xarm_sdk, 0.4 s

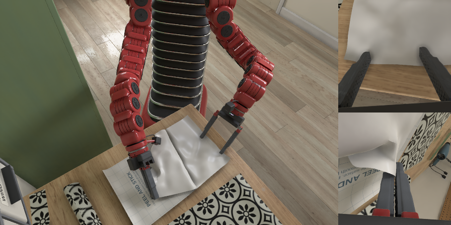R 835 65 834, 69 48 -54, 18 61 77, 2. L 608 230 815, 61 -40 -68, -55 -84 0, 80. Camera 1039 149 1595, -56 -11 -82, -19 98 0
right.set_servo_cartesian([835.2, 64.8, 833.5, 125.2, 19.5, 138.0])
right.set_gripper_position(17)
left.set_servo_cartesian([608.3, 230.1, 815.1, -180.0, -47.0, -33.3])
left.set_gripper_position(848)

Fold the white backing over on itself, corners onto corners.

right.set_servo_cartesian([836.1, 65.2, 831.1, 125.3, 19.5, 137.9])
right.set_gripper_position(0)
left.set_servo_cartesian([607.6, 230.4, 805.0, -180.0, -45.7, -33.4])
left.set_gripper_position(850)
